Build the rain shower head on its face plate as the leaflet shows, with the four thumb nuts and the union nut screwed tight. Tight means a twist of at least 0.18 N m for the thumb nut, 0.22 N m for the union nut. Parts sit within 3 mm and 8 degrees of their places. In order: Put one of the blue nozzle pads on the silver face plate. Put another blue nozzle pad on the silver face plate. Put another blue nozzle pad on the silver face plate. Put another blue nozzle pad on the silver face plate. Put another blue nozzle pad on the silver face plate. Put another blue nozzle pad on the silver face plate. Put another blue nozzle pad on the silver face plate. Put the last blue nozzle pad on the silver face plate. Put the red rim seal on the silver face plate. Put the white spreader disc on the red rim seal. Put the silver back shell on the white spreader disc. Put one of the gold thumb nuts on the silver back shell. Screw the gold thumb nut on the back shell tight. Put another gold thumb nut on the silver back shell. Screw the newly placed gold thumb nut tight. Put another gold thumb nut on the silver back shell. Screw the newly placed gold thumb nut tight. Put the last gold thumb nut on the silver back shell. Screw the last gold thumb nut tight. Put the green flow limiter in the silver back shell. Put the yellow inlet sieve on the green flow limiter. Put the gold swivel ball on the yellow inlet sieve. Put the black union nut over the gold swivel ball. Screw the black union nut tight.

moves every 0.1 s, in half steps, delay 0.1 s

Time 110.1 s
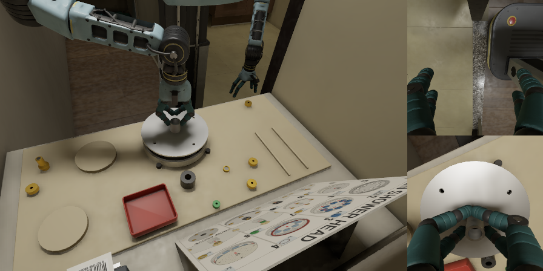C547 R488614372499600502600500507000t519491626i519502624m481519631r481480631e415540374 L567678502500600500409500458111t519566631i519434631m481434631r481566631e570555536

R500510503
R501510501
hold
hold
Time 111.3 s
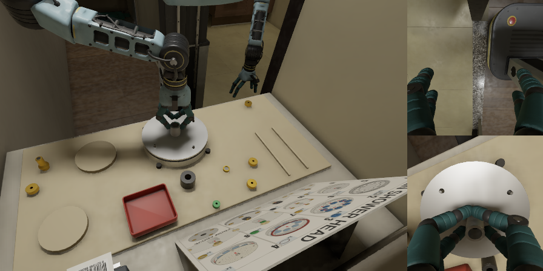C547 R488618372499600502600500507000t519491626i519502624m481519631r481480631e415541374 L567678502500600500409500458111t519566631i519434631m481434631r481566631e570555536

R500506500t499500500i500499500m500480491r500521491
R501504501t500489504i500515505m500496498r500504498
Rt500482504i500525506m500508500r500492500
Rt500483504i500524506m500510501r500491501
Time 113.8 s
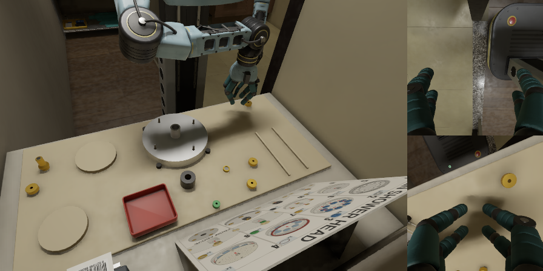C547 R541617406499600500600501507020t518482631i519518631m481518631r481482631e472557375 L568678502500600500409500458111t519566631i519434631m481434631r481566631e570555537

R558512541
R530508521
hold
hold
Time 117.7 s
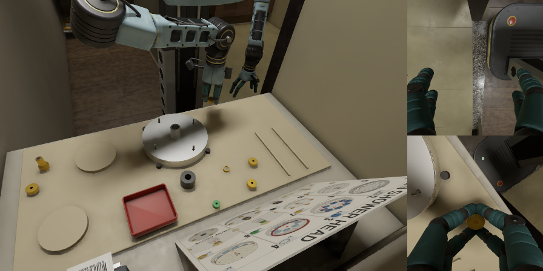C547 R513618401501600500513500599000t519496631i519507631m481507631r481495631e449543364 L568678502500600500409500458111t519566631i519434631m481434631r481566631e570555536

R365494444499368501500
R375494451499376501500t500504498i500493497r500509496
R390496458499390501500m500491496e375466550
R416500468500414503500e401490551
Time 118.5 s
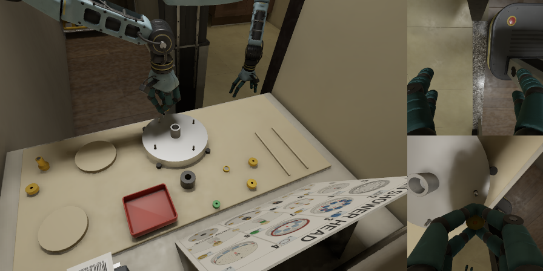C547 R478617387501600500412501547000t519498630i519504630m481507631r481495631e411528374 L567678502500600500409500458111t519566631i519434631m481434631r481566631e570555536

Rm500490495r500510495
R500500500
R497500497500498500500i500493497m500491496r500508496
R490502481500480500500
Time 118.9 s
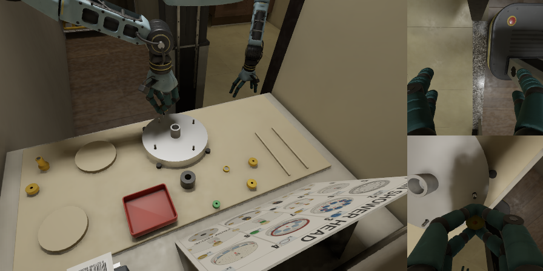C547 R477618387500600500411500546000t519498630i519504630m481506631r481495631e410529374 L567678502500600500409500458111t519566631i519434631m481434631r481566631e570555537

R484504464500458500500
R481506461499444501500t499503499i500495498m500493497r500507497
R486506471499442501500i500494497m500492496r500508496
R491508484500458500500t500504498i500493496m500491496r500509496
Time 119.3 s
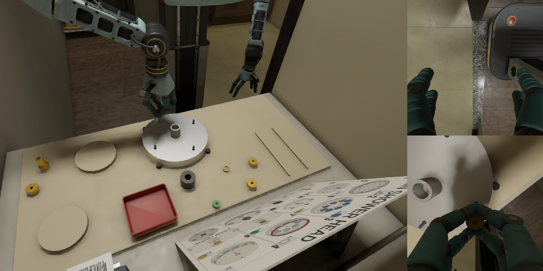C547 R475618382500600500404500528000t519498630i519505631m481506631r481494631e408527376 L567678502500600500409500458111t519566631i519434631m481434631r481566631e570555537

R497510495500478500500
R499514499i500492496m500490495r500510495
R500518500t499505498
R500518503t499504498i500493497m500491496r500509496
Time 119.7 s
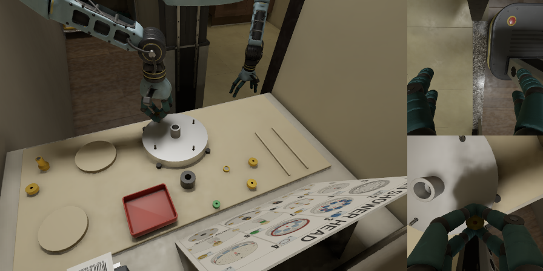C547 R474620380500600500400500509000t519498630i519504630m481506631r481494631e408527376 L567678502500600500409500458111t519566631i519434631m481434631r481566631e570555537

R500518503
R500516503t499505498i500492497m500490496r500510496
R500510500500508500500t499503499i500495498m500493497r500507497
R499506501500548500500
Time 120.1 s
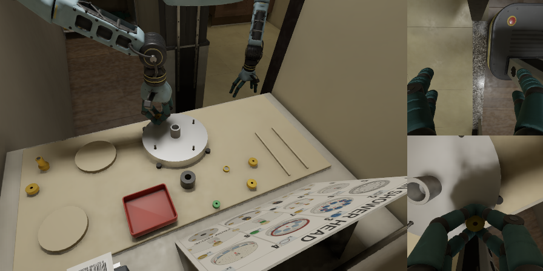C547 R474623380500600500400500509000t519497630i519505630m481506631r481494631e409528375 L567678502500600500409500458111t519566631i519434631m481434631r481566631e570555537

R499502501500596500500m500494497
R499500501500630500500t500504498m500493497e495508506
R500500500499644499500t500506497i500493497m500491496r500509496
R500500500499646499500t500507497i500491496m500490495r500510495
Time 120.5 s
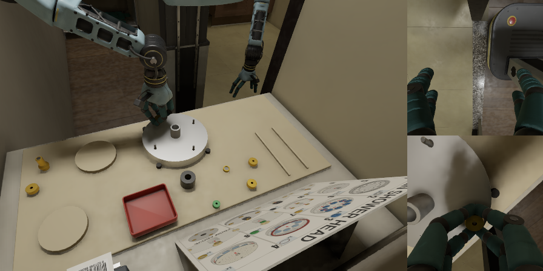C547 R474624381500600500415500552000t519496631i519505631m481507631r481494631e409530376 L568678502500600500409500458111t519566631i519434631m481434631r481566631e570555537

R500500500500646500500
R499498499501646499500r500508496
R497500500501648499500m500493497
R497500500500648500500e495508506
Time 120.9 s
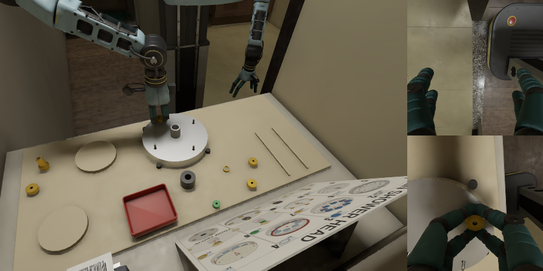C547 R474624380500600500485500599000t519495632i519506631m481504630r481497630e408532377 L567678502500600500409500458111t519566631i519434631m481434631r481566631e570555536

R497500500500648500500
R499500501500646500500t499507497i500491496r500506497
R499500501501646499500
R499500501501646499500
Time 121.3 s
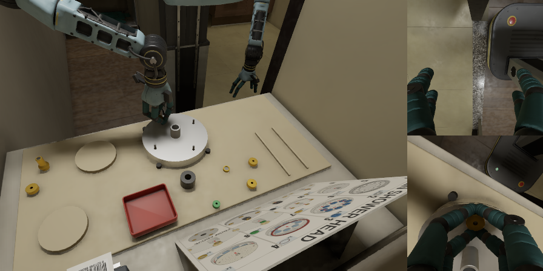C547 R474624380500600500567500574000t519495632i519507631m481505630r481497630e407534378 L568678502500600500409500458111t519566631i519434631m481434631r481566631e570555536

R499500501499646499500m500493497e495506506
R499500501500646500500
R499500501500646500500
R499500501500648500500
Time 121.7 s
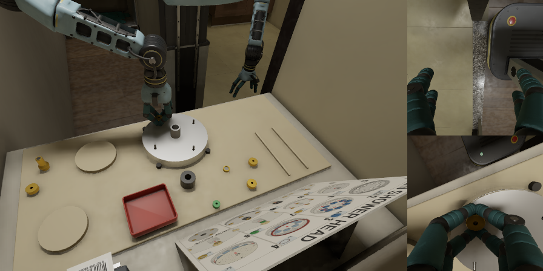C547 R474624380500600500600500495000t519495632i519507631m481505631r481498630e406536379 L567678502500600500409500458111t519566631i519434631m481434631r481566631e570555536

R500500500499648499500
R500500500499648499500e496504504
R500500500499646499500
R499500499500646500500
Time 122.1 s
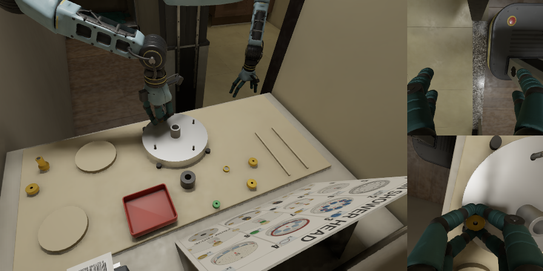C547 R474624381500600500559500419000t519495632i519507631m481505631r481497630e405537381 L567678502500600500409500458111t519566631i519434631m481434631r481566631e570555536

R499500499501646499500
R499500499500646500500
R499500501499646499500
R499500501500648500500m500494497e496504504
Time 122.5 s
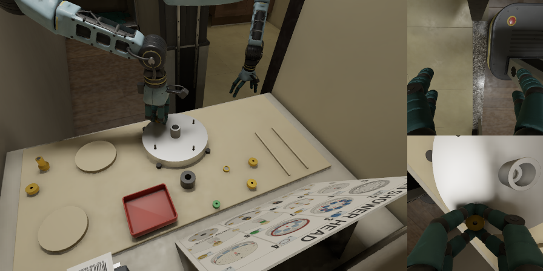C547 R474624380500600500476500403000t519495632i519507631m481504630r481497630e404539382 L567678502500600500409500458111t519566631i519434631m481434631r481566631e570555536

R500500500500640500500r500506497
R499500499500598500500
R499500499500550500500
hold
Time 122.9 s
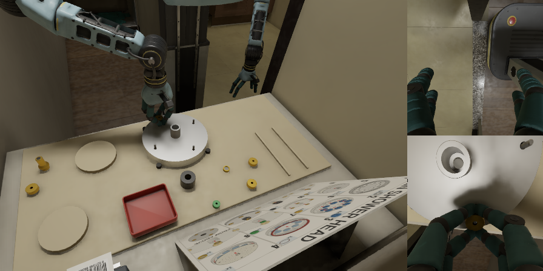C547 R474624381500600500413500450000t519495632i519507631m481504630r481497630e404540383 L568678502500600500409500458111t519566631i519434631m481434631r481566631e570555536

hold
hold
R500498500
R500498500500492500500t500503497i500495497m500498498r500502498
R500498500500450500500t500496499i500502499m500505500r500495500
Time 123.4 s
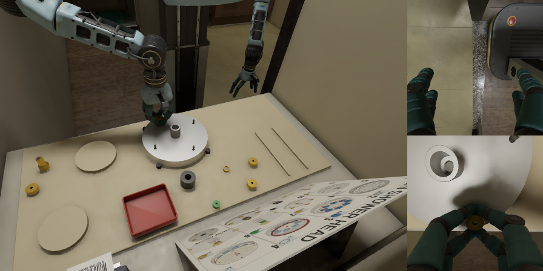C547 R474624381500600500410500457000t519495632i519507631m481503630r481497630e404540383 L567678502500600500409500458111t519566631i519434631m481434631r481566631e570555536

R500498500500404500500t499492499i500507500m500510501r500490501
R500498500500370500500t499492501i500508501m500511502r500490502
R500498500500356500500t499493500m500509501r500492501
R500500500500354500500t500497500i500503500m500504500r500496500e504490493
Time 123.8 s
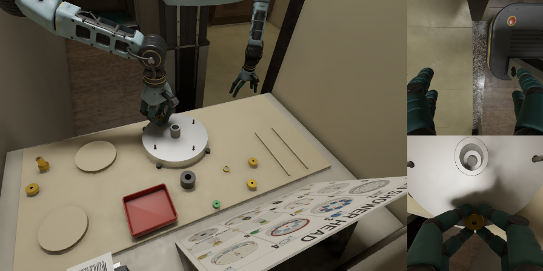C547 R474624380500600500438500422008t519488631i519512631m481511631r481489631e404539382 L567678502500600500409500458111t519566631i519434631m481434631r481566631e570555536

R499500501500354500500i500501500m500501500r500499500
R500500500500354500500t500501500
R500500500500352500500m500499500
R500498500500352500500e505488491
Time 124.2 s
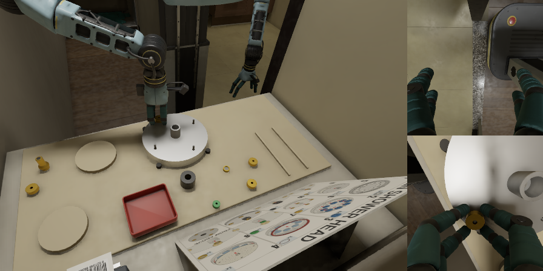C547 R474624380500600500521500402013t518485631i519514631m481515631r481485631e404538381 L567678502500600500409500458111t519566631i519434631m481434631r481566631e570555536

R501500501500354500500
R501498501500354500500
R500500500499354501500
R499500501499354501500
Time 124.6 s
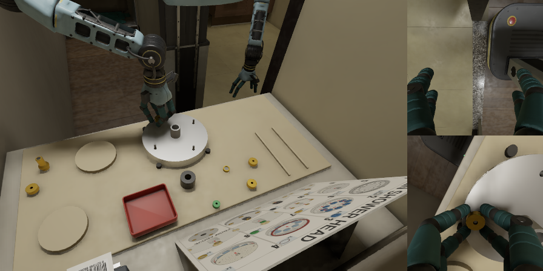C547 R474624380500600500589500454012t518486631i519514631m481514631r481486631e405536380 L567678502500600500409500458111t519566631i519434631m481434631r481566631e570555536

R500500500499354501500e506488490
R500500500501354501500
R500498500500354500500
R500500500500354500500
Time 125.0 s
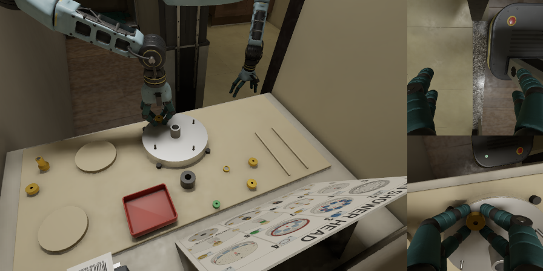C547 R474624380500600500592500540012t518486631i519514631m481514631r481486631e406534379 L567678502500600500409500458111t519566631i519434631m481434631r481566631e570555537

R500500500499352501500
R499500501499352501500
R500498500499354501500e506486490
R500500503500354500500
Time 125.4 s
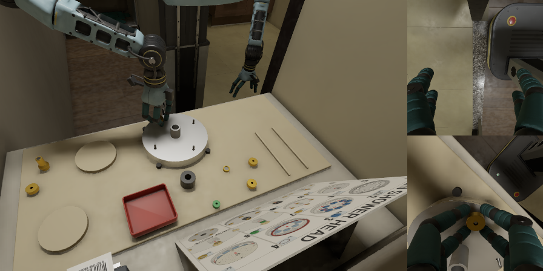C547 R474624380500600500527500596012t518486631i519514631m481514631r481486631e407533378 L567678502500600500409500458111t519566631i519434631m481434631r481566631e570555537

R501500501500354500500
R500500500499354501500
R500498500499354501500t500504500i500495500m500496500r500505500e509486490
R500498500499354501500
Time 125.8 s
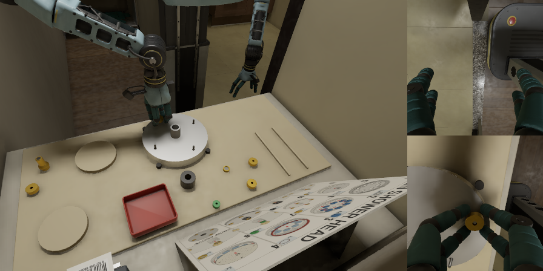C547 R474624381500600500443500582012t518486631i519514631m481514631r481486631e408531377 L567678502500600500409500458111t519566631i519434631m481434631r481566631e570555537

R500500500500360500500t500504500i500494500m500496500r500505500
R500502500500402500500t500505500i500494500m500496500
R500502500500458500500i500494500m500496500r500499500
R499502501500532500500t500505500m500496500
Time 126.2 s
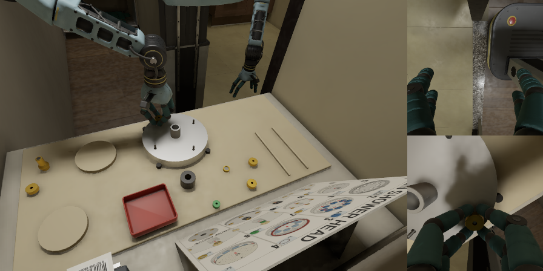C547 R474624380500600500401500516001t518491631i519508631m481509631r481490631e409529375 L567678502500600500409500458111t519566631i519434631m481434631r481566631e570555537

R499500501500592500500t500501500i500498499m500499500r500502499
R499500501500630500500t500504498i500493496m500494497r500508497e495508506
R500500500500644500500t500508496i500488494m500489495r500513495
R500500500500646500500t500510495i500485493m500486493r500514494
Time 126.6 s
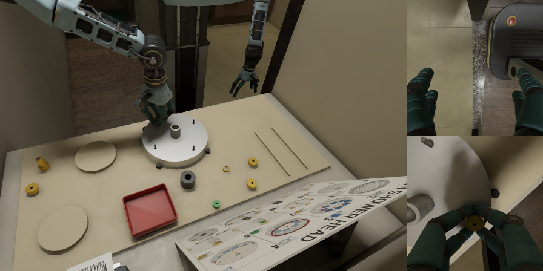C547 R474624381500600500414500552000t518493631i519506631m481508631r481491631e409530376 L567678502500600500409500458111t519566631i519434631m481434631r481566631e570555537

R500500500500646500500t500509496
R499498499500648500500
R499498499500648500500
R499500499500648500500i500487493e493510507
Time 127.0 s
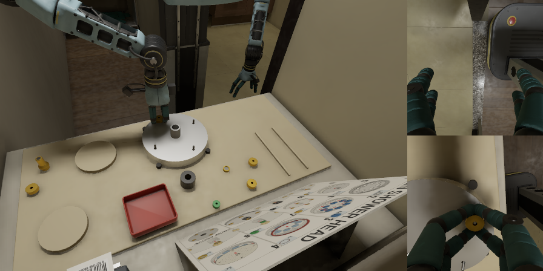C547 R474624381500600500485500599000t519494631i519505631m481506630r481494630e408532377 L567678502500600500409500458111t519566631i519434631m481434631r481566631e570555536

R499500501499646499500
R499498501499646499500
R500498500501646499500e495506506
R499498499501646499500i500489495m500489495
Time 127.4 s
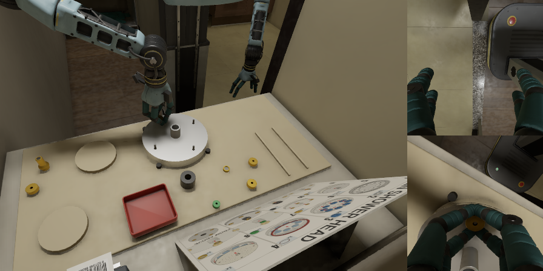C547 R474624381500600500567501574000t519496630i519503630m481506630r481494630e407534379 L567678502500600500409500458111t519566631i519434631m481434631r481566631e570555536

R499498499501648499500
R499498499500648500500
R500500500500648500500m500488494
R499500499500646500500e496504504
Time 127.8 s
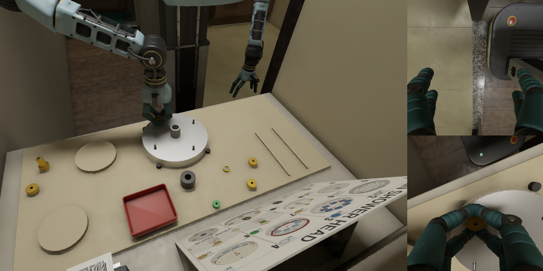C547 R474624381500600500600500495000t519496630i519502630m481506630r481494630e406536380 L568678502500600500409500458111t519566631i519434631m481434631r481566631e570555537

R497500500500646500500
R497498500500646500500
R497498500500646500500
R499498499499646499500
